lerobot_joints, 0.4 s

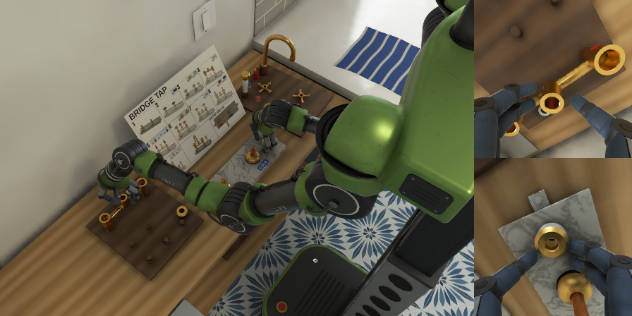R joints -22 -4 102 -27 -67 -136, 479 -108 49, 0 0 -100, -95 31 0, 38, tips 0 -28 145, 12 27 146, -12 27 146. L joints 10 27 68 -27 -64 -135, 672 367 94, 0 0 -100, 65 76 0, 41, tips 0 30 145, 12 -28 146, -12 -29 146. Torso joints 780. Base. Camera -10 644 1262, 35 -44 -83, -78 -62 0
{"right_j1.pos": -22.3, "right_j2.pos": -4.1, "right_j3.pos": 101.6, "right_j4.pos": -26.8, "right_j5.pos": -67.2, "right_j6.pos": -136.1, "right_grip.pos": 30, "right_thumb_x.pos": 0.0, "right_thumb_y.pos": -28.1, "right_thumb_z.pos": 145.4, "right_index_x.pos": 11.5, "right_index_y.pos": 26.8, "right_index_z.pos": 146.4, "right_middle_x.pos": -11.5, "right_middle_y.pos": 26.6, "right_middle_z.pos": 146.1, "left_j1.pos": 9.7, "left_j2.pos": 27.2, "left_j3.pos": 67.8, "left_j4.pos": -26.8, "left_j5.pos": -64.4, "left_j6.pos": -135.4, "left_grip.pos": 33, "left_thumb_x.pos": 0.0, "left_thumb_y.pos": 29.9, "left_thumb_z.pos": 145.3, "left_index_x.pos": 11.5, "left_index_y.pos": -28.5, "left_index_z.pos": 146.3, "left_middle_x.pos": -11.5, "left_middle_y.pos": -28.9, "left_middle_z.pos": 146.4, "t1.pos": 779.9, "forward.pos": 0.0, "left.pos": 0.0, "turn_left.pos": 0.0}

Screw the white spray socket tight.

{"right_j1.pos": -21.0, "right_j2.pos": -8.2, "right_j3.pos": 105.8, "right_j4.pos": -26.2, "right_j5.pos": -66.7, "right_j6.pos": -137.1, "right_grip.pos": 30, "right_thumb_x.pos": 0.0, "right_thumb_y.pos": -28.2, "right_thumb_z.pos": 145.3, "right_index_x.pos": 11.5, "right_index_y.pos": 26.9, "right_index_z.pos": 146.3, "right_middle_x.pos": -11.5, "right_middle_y.pos": 26.6, "right_middle_z.pos": 146.1, "left_j1.pos": 9.7, "left_j2.pos": 27.1, "left_j3.pos": 68.1, "left_j4.pos": -26.8, "left_j5.pos": -64.5, "left_j6.pos": -135.4, "left_grip.pos": 33, "left_thumb_x.pos": 0.0, "left_thumb_y.pos": 30.6, "left_thumb_z.pos": 145.1, "left_index_x.pos": 11.5, "left_index_y.pos": -28.9, "left_index_z.pos": 146.4, "left_middle_x.pos": -11.5, "left_middle_y.pos": -29.3, "left_middle_z.pos": 146.5, "t1.pos": 779.9, "forward.pos": 0.1, "left.pos": 0.0, "turn_left.pos": 0.0}
